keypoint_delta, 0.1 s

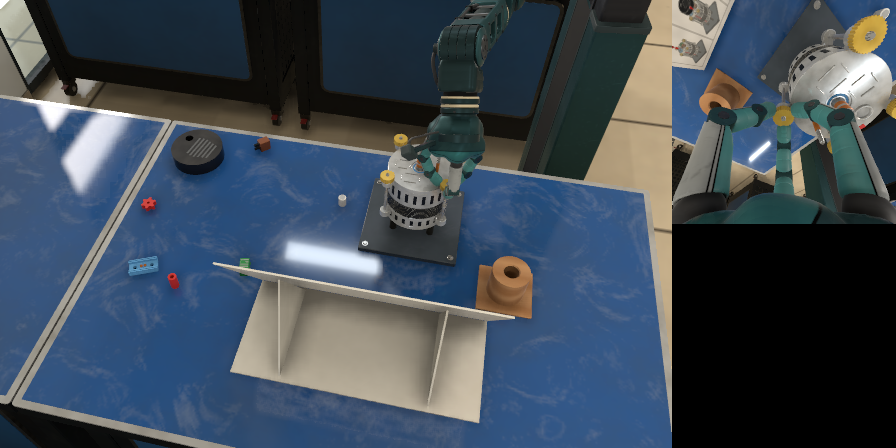R 188 806 739, 1 100 1, 4 -1 100, 21, tips 0 -20 151, 16 9 151, -16 9 151. Base. Camera 981, -1 78 63, 100 1 0

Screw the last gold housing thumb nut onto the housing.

R501499500495500512503500484i500500500m500500500 B500500500
